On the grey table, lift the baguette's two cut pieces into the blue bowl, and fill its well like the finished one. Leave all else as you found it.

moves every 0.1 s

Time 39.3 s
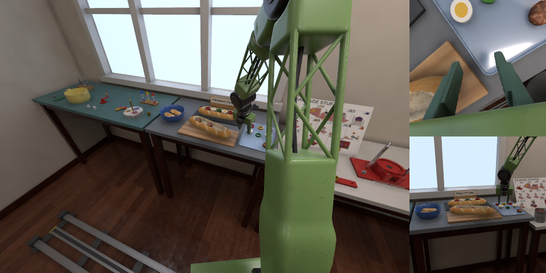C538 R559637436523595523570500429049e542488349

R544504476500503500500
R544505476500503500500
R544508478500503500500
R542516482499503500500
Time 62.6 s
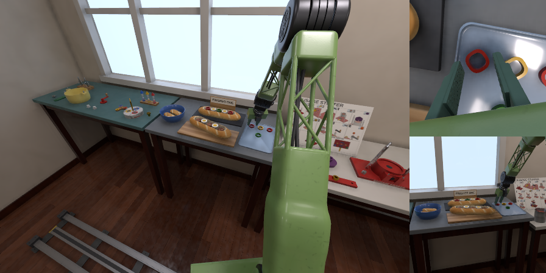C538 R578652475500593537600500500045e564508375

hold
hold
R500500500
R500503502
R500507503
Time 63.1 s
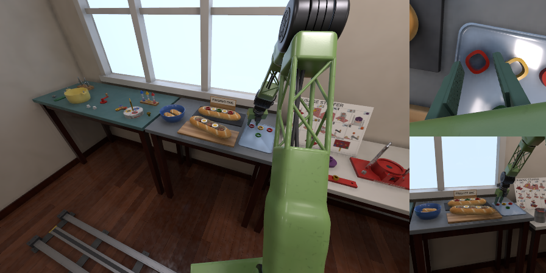C538 R578653475500593537600500500045e564508376

R499509504
R499506503500499500500
R500502502
hold
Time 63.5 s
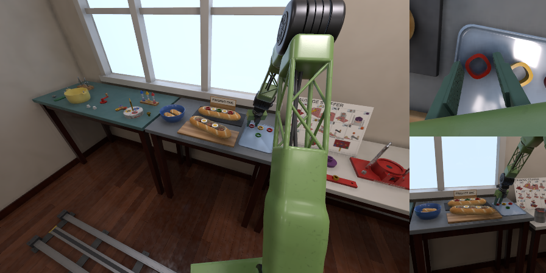C538 R578655477500593537600500500045e564510378

R500500500
R500500500500500500484
hold
hold
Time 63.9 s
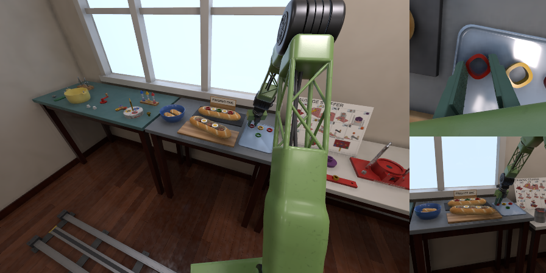C538 R578655477500593537600500500032e564510378

hold
hold
hold
R500489500500497500500
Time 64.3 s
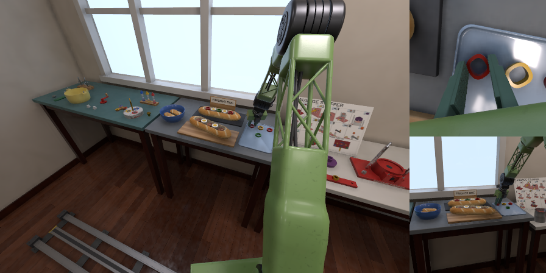C538 R578655476500593537600500501030e564510377

R498476500500494500500
R492462499500491500500
R483458500500488500500
R468465500500487500500
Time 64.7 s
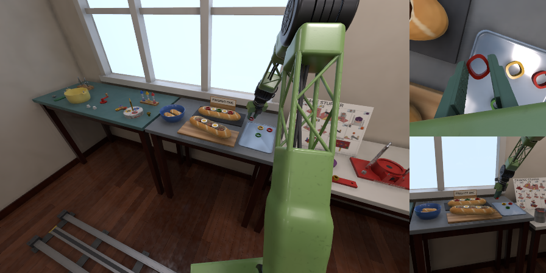C538 R574641476495593536599500514030e562503370

R456478501500487500500
R449490502500486500500
R447496501500486500500
R445500501500487501500
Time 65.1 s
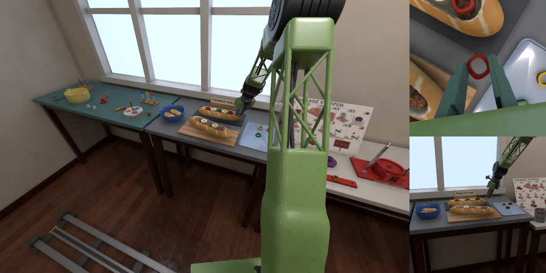C538 R550634477487593534593500536030e553500367

R445500501500487501500
R446499500500486500500
R446499500500486500500
R446499500500487500500
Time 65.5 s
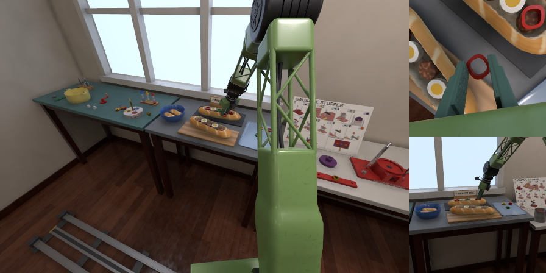C538 R529634477481593531585500552030e542501369

R447500501500487500500
R446500501500486501500
R446500500500486501500
R447500500500487500500
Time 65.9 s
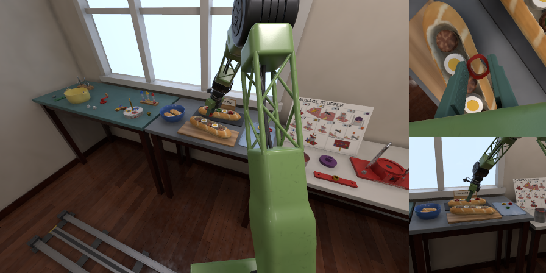C538 R503634478474593526571500571030e531503371

R450502500500488500500
R462508501500492501500
R477512501500496501500
R491508500
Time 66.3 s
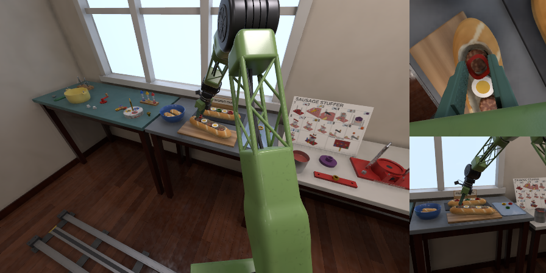C538 R489637478472593523563500577030e523507374

hold
R500500499
hold
hold
hold
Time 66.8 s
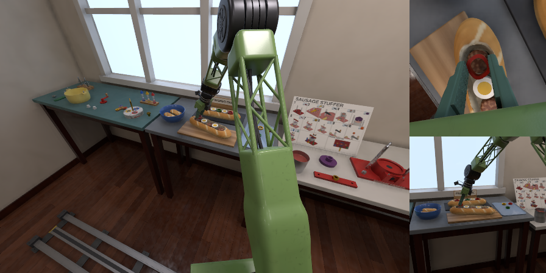C538 R488638478471593523563500577030e523507374

R499505500
R499510500
R499509500
R500504500500500500509
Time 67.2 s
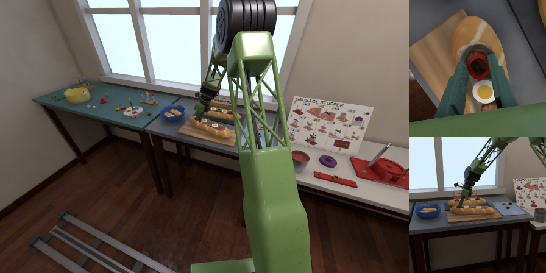C538 R488641478471593523563500577030e522508376

hold
hold
hold
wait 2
R501490499
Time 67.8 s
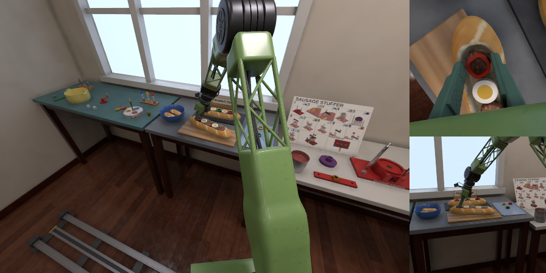C538 R488641478471593523563500577039e522508376

R504481498500500500504
R516482495500502500500
R529491491499506500500
R540497487499509500500
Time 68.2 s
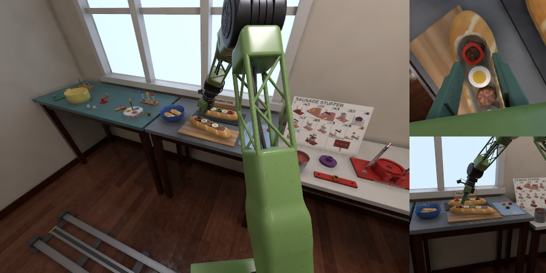C538 R495635476472593524566500575043e526504371

R547502484500510500500
R550504485500510499500
R550504484499510499500
R550505484499511500500
